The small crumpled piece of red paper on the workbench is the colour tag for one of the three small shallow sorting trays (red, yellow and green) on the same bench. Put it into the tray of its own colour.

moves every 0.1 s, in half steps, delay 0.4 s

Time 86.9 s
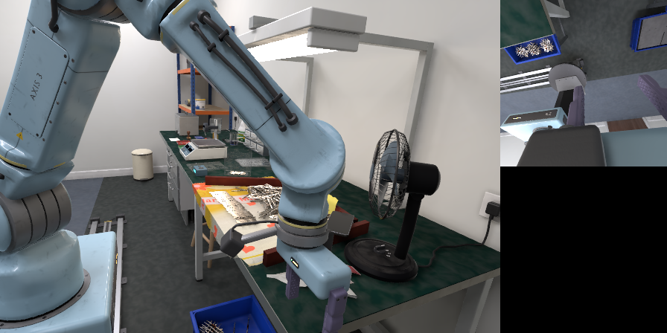C516 R519574331500600499539499408072e456473342

hold
R505500518
R512500543502498498500
R521502572503496493500
R525504589505494491500
R531506601505494493500
R535508602503496493500
R539510599503496491500
R539512599505494491500
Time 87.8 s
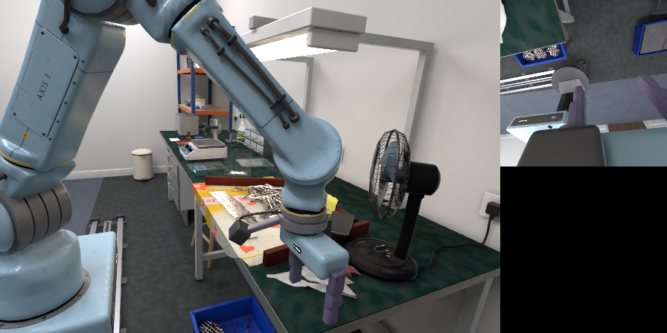C516 R523574342504600501541499409072e457473345

R541516597505494491500
R544520595505496491500
R546524592505496493500
R550528590505494491500
R551534585505494491500
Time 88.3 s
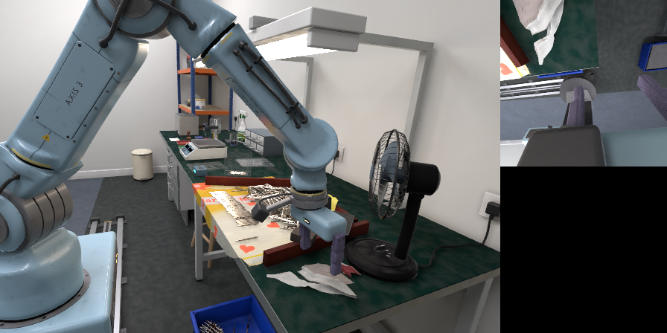C516 R533577370511599505545500411072e463476355

R551540583505494491500
R554550579505496491500
R555558573505496491500
R552564561
R548568550502498498500
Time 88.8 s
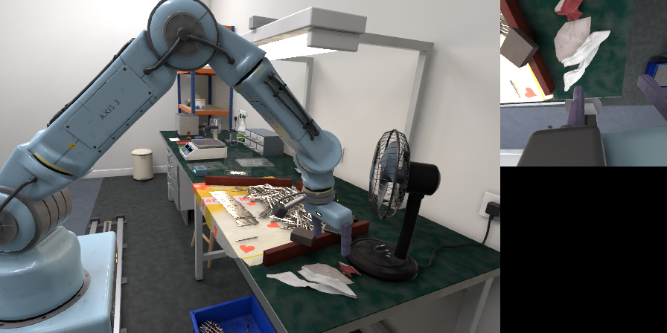C516 R546585395518598510550500413072e474485367

R540566537
R530556524
R520544515
R515534508
R509522503
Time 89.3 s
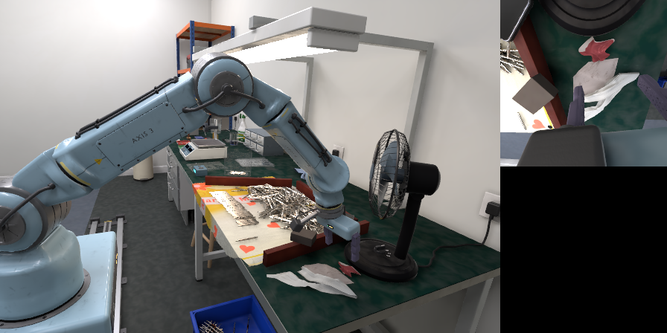C516 R560602412521597513552500415072e488502378

R504508501
R500502500
hold
hold
R500502502
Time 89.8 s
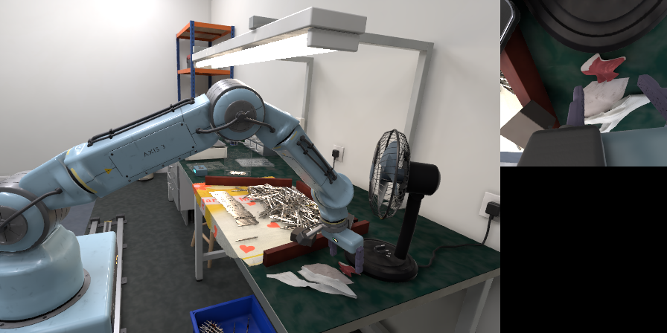C516 R564611415522597513552500415072e493513382

R503506504
R503508506
R505508505
R505506505
R505508503
R505508503
R505508505
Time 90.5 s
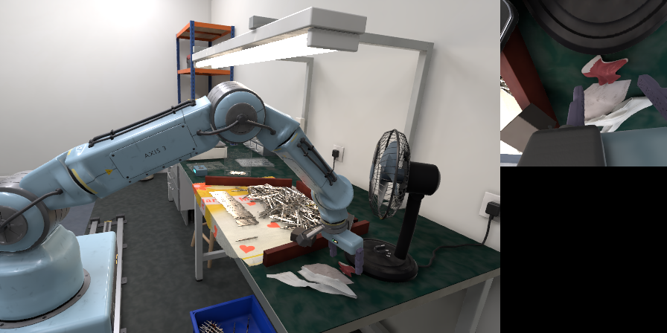C516 R565612416522597513552500415072e494515383

R505508505
R505508505
R503508504
R500510502
R500512500
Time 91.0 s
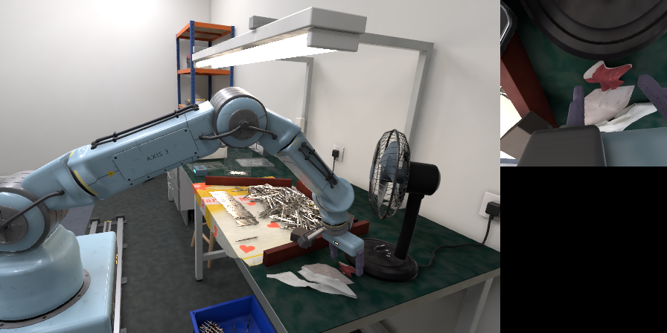C516 R566614418522597513552500415072e495517384

R500512500
R500512500
R500512500
R500510500
R500500500
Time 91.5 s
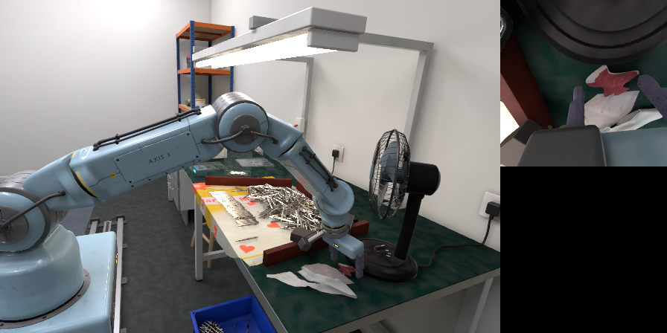C516 R567617418522597513552500415072e496520384

hold
hold
hold
hold
hold
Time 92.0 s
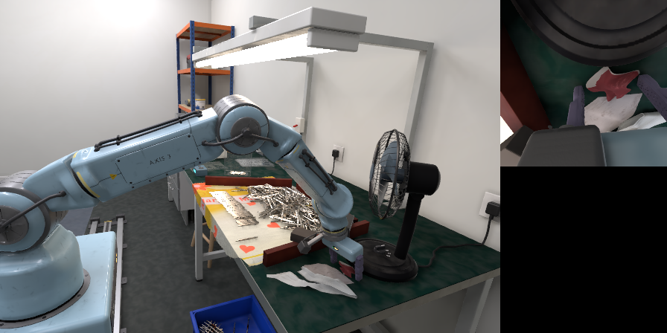C516 R567619418522597513552499415072e496521385

R500500500500500500460
R500500500500502500460
R500500500500500500460
R500500502500500500460
R500500500500500500460
R500500500500500500460
hold
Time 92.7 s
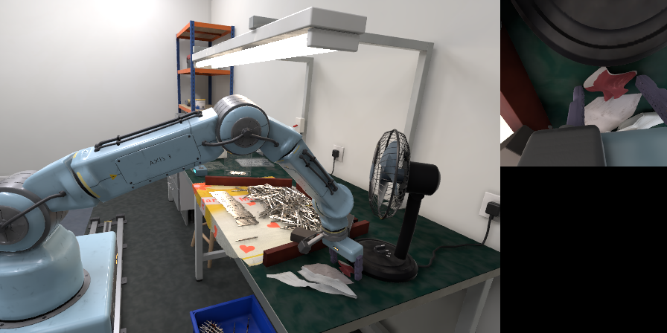C516 R567619418522597513552500414065e496521385

hold
R498502502
hold
hold
hold
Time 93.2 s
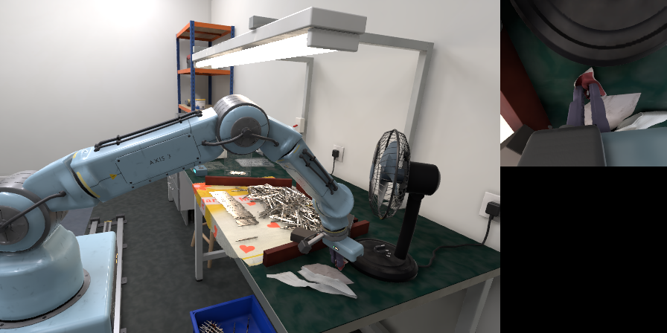C516 R567618418522597513552500415007e496521385

hold
R496484499
R491466495
R487446494
R481436495
R469422496
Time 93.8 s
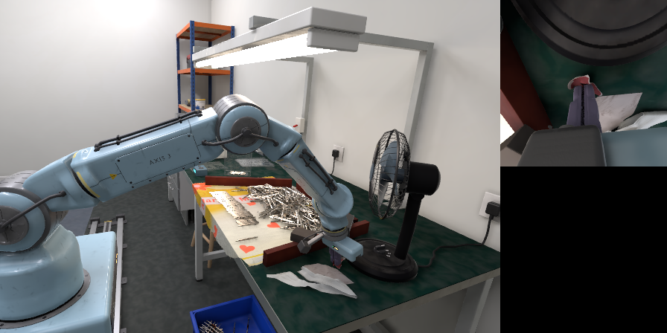C516 R567618418522597513552500415001e496520385

R460414502
R449416514498502502500
R437426527497502507500
R431442543495504509500
R429458553494506513500
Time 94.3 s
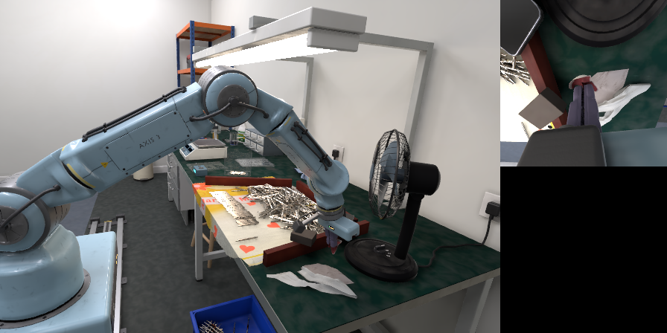C516 R561601417522597513552500414001e490507383

R425470564494508513500
R427480567494508513500
R428486573492508513500
R430490575492508513500
R427492582496506515500
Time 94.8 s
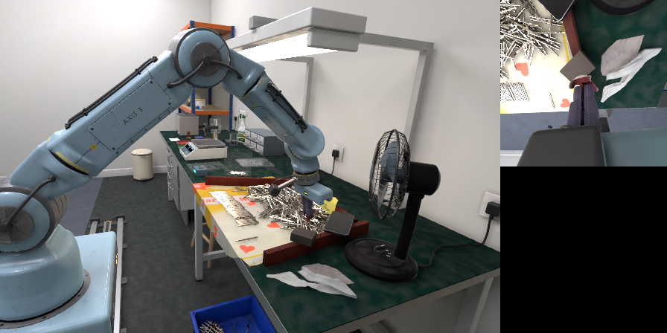C516 R543585428516598509548500412001e476491388

R433494577496504513500
R447498564498504510500
R460500546495504505500
R481502523
hold
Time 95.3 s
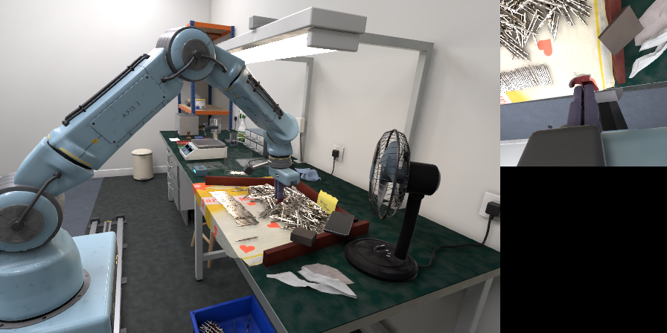C516 R525581446504600503541501409001e467489401

hold
hold
R500500500
hold
hold
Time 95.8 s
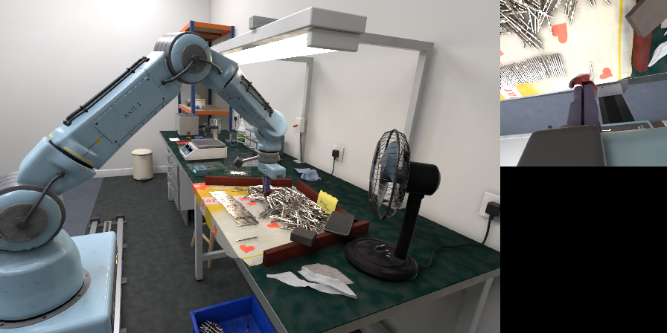C516 R517581455501600500539500408001e464490407

B500503500
B500506500
B500510500
B500513500
B500516500
B500519500
B500522500
B500525500
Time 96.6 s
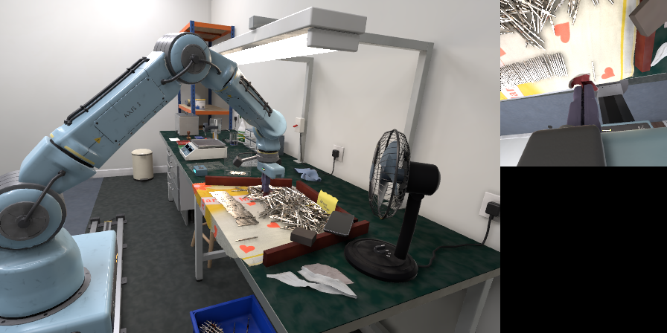C516 R517581457500600500539500408001e464490409

B500529500
B500531501
B500534501
B500536500
B500539500
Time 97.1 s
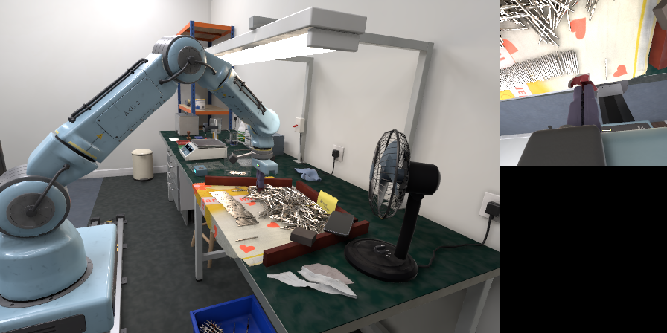C516 R512581467500600500539500408001e459490419

B500543500
B500545500
B500548500
B500551501
B500552501
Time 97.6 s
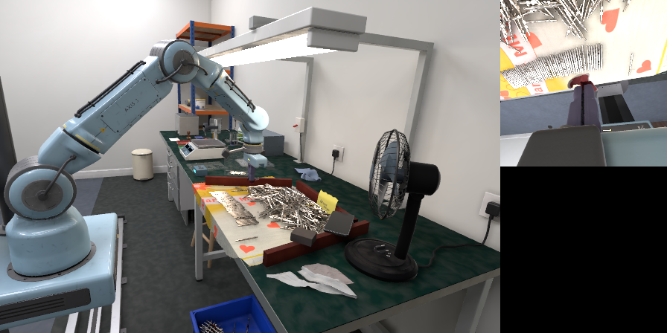C516 R505581484500600500540500408001e452490437

B500554500
B500557500
B500559501
B501560501
B501562500
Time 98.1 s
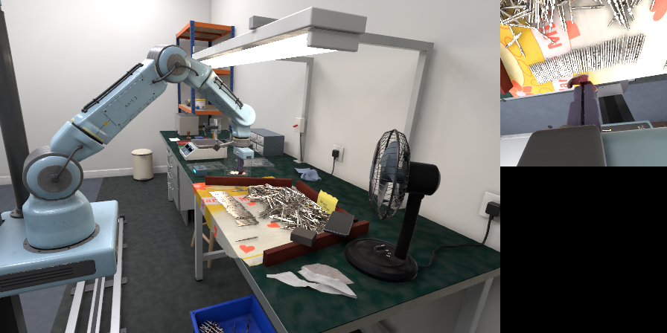C516 R494581509501600500540500408001e441490461

B500565500
B500566501
B500567501
B500569500
B501569500
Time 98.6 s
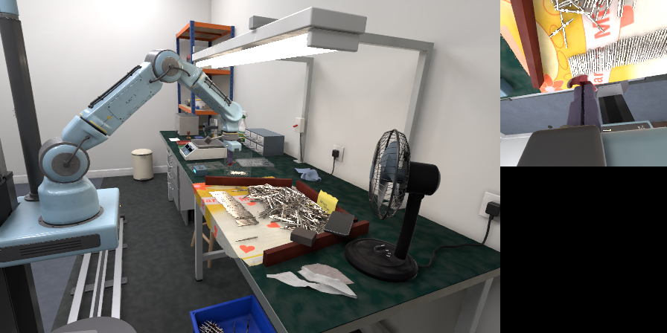C516 R482581539500600500540500408001e429490491

B501571500
B500572501
B500572501
B501572501
B501573500
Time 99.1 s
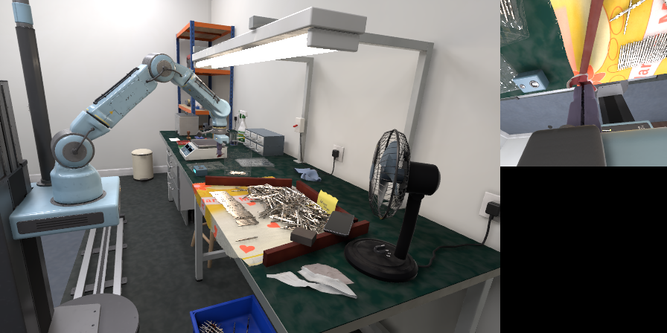C516 R467581574501600500540500408001e414490526

B500573500
B500574500
B501575501
B501574501
B501574501
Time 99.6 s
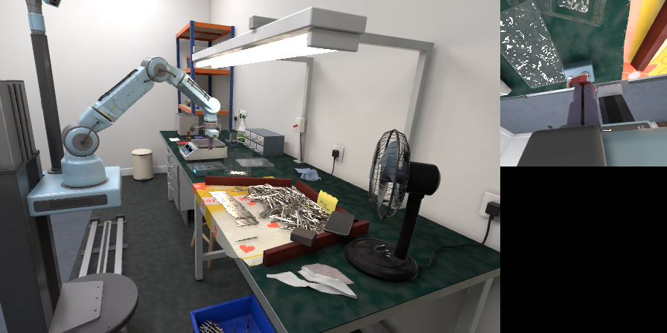C516 R451581611500600500540500408001e399490563

B501574500
B500574500
B500572501
B501572501
B501571500
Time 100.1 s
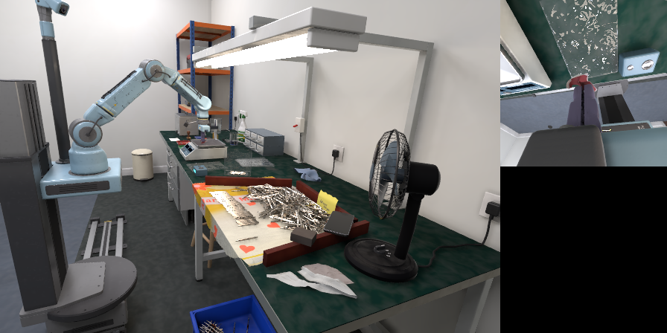C516 R435581649501600500540500409001e383490600

B501569500
B501568501
B501567501
B501566500
B501565500
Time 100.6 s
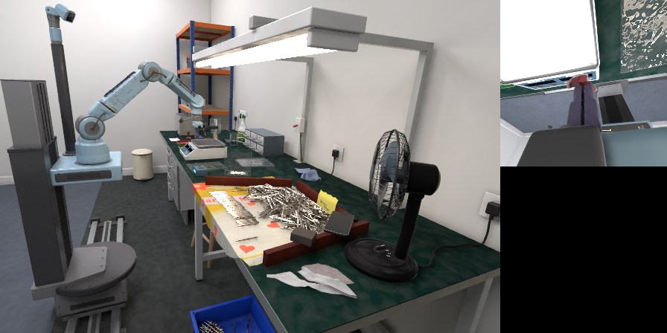C516 R419582686500600500541500409001e367490637

B501564501
B501561501
B501558500
B500557500
B500556500
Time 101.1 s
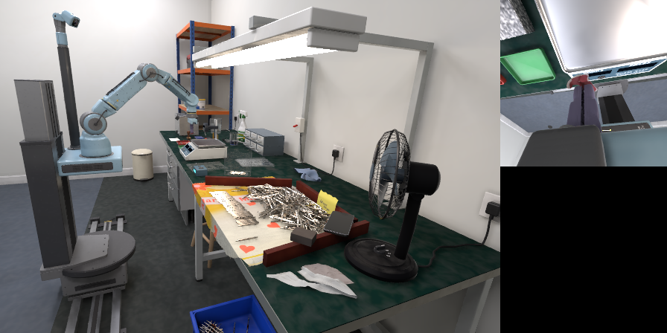C516 R405581719501600500541500409001e353490671

B501553501
B501551501
B501549500
B501545500
B501543500
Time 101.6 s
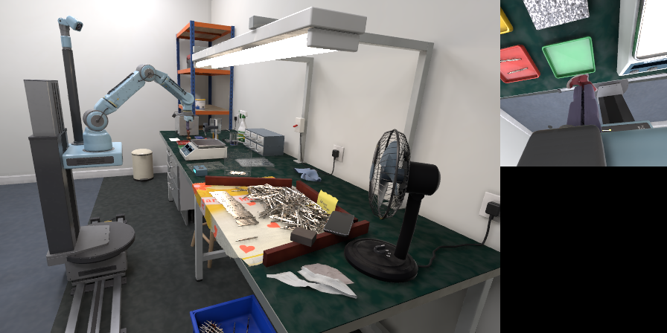C516 R392581749501600500541500409001e340490701

B501540501
B500538500
B500535500
B501532500
B501529501
